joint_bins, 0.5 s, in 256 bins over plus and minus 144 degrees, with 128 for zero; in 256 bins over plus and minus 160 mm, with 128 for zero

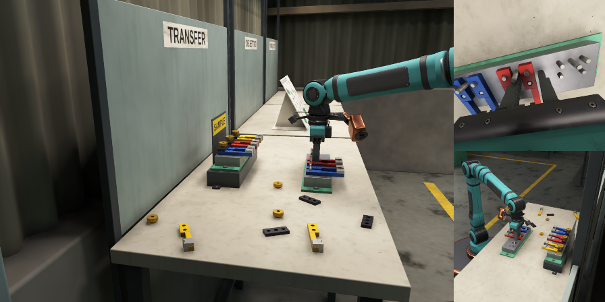R joints 50 -2 105 0 77 152, 431 -435 53, 0 0 -100, -36 -93 0, 31. Base. Camera 869 699 406, -11 -96 -26, -99 12 -2

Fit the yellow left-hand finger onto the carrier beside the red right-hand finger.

128 128 127 128 129 128 62 128 128 128
